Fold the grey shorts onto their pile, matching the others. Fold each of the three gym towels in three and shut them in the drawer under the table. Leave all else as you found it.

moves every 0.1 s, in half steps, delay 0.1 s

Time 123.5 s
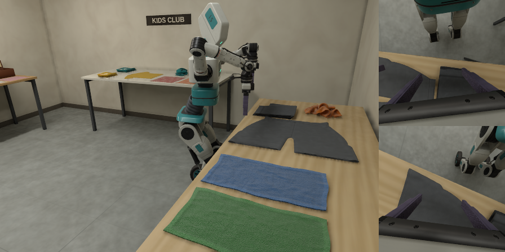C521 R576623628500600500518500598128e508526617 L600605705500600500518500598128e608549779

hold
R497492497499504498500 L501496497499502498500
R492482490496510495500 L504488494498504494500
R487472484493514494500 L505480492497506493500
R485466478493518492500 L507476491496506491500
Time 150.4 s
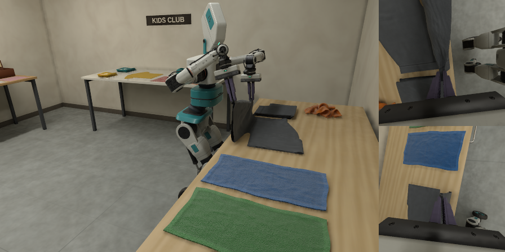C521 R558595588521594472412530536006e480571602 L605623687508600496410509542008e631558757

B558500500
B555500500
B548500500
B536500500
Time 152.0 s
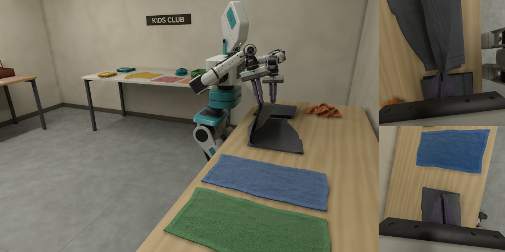C521 R584595575521594472412530536006e507571589 L631623674508600496410508543008e658558745

hold
hold
R509504496500500500500 L502504499
R518508491503500501500 L506506498501500502500
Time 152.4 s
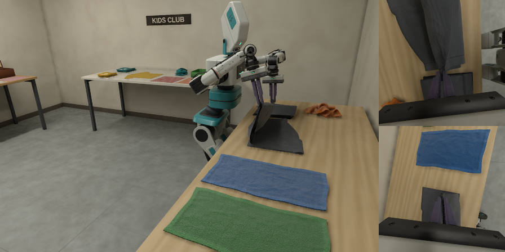C521 R585595575521594472412530536006e507571589 L631623674508600496410509543008e658558745

R524512489503500503500 L509508496501500504500
R525514488503500503500 L509510496501500504500
R529516487503500503500 L509512496501500504500
R530518484503500503500 L509512496504500505500
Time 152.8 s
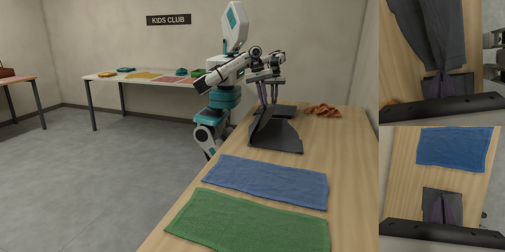C521 R591598572518595475411527537006e513571587 L633625673505600497410506543008e658560744

R534522483503500503500 L511512496505500507500
R537524484504502505500 L513514495502500506500
R538526483504502505500 L513516495502500506500
R538528483504500505500 L513516495503500507500
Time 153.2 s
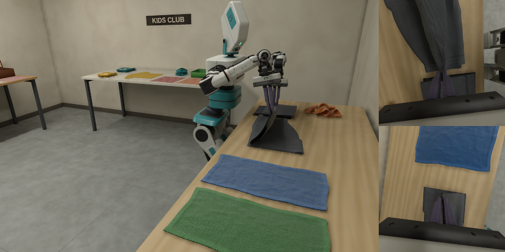C521 R597603569515597479411522539006e519572586 L635628672501600500410501543008e658562744

R538530481505500507500 L513516495503500507500
R538532481507502506500 L513518495504500509500
R536534482507502506500 L513520495505500509500
R534536483505502507500 L513520495505500509500
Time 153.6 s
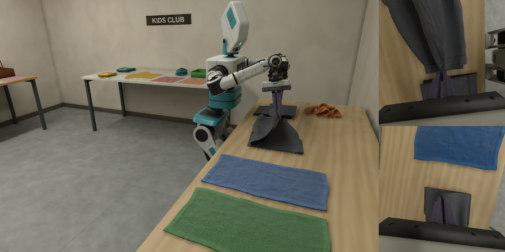C521 R607611565509598484410515541006e531573584 L639632671493600503410493542008e658566742

R532536483505500507500 L511520496504500509500
R531538486507500508500 L511520496504500509500
R529540487507502508500 L511520496504500509500
R527542485507502508500 L509520496506500510500
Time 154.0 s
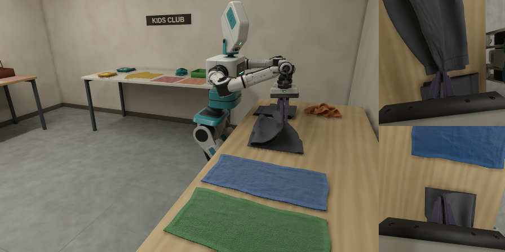C521 R613620561503599490410507542006e542575584 L641637669486599506411485542008e658570740

R525540488507500508500 L509520496506500510500
R524542489505500509500e545500506 L509520496504500509500
R524544489505500509500 L509520496504500509500
R522542489507502508500 L509518496506500510500
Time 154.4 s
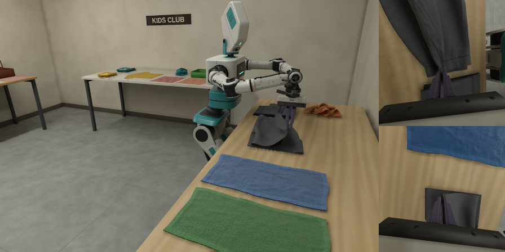C521 R619629559496600496409498542006e552576586 L643641668478597510412476541008e656574737

R518542491507502508500 L507518497506500510500
R516542492505500509500 L507518497504500509500
R514540492505500509500 L506518498504500509500
R514538492505500509500 L506516498504500509500
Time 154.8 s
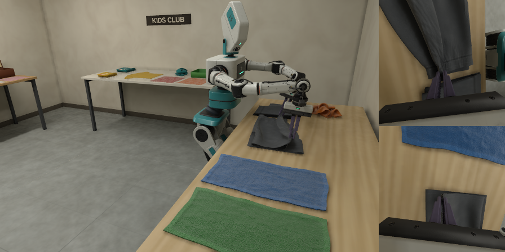C521 R622638557490599502410490543006e563579589 L645645668470595513414467540009e654578733

R512536493505500507500 L504514499505502507500
R509532496505500507500 L504514500505502507500
R507530495505500507500 L502514499503500507500
R507528495503500507500 L504512499503500507500
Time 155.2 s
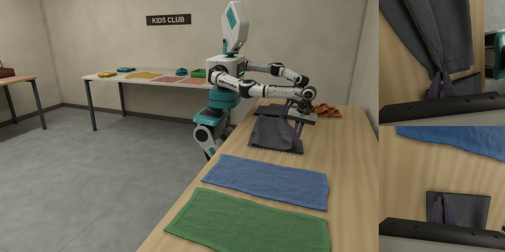C521 R624646556484599507411483542006e574580595 L645648667465592516417461539009e652580729

R507524495502500506500 L502510499502500506500
R503518497501500504500 L502508499503500503500
R500510500
L500502500
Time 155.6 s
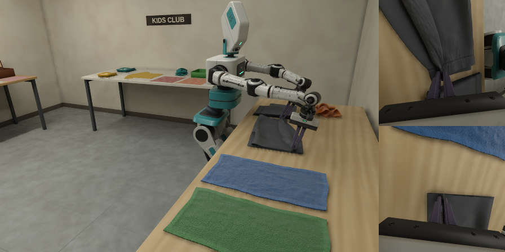C521 R625650556482598509411480542006e583580601 L646650667462591518418458539009e650582727

L501500502500500500500
L501500502
hold
hold
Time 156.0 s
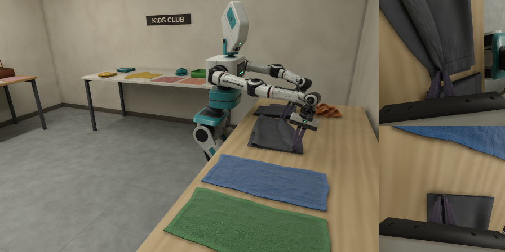C521 R625650556482598509412480542006e583580601 L646650667462591518418458538009e650582727

hold
R500500500500500500539 L500500500500500500536
hold
hold
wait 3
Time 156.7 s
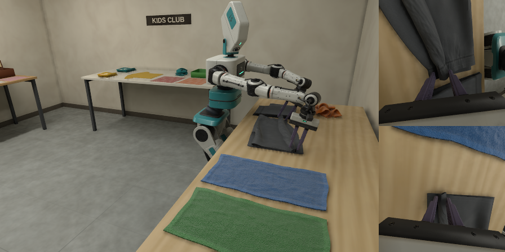C521 R625650556482598509412480542045e583580601 L646650667462591518418458538045e650582727

hold
hold
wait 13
R501502497499500498500 L500502500498502494500
R501502497499500496500 L502502499496502491500
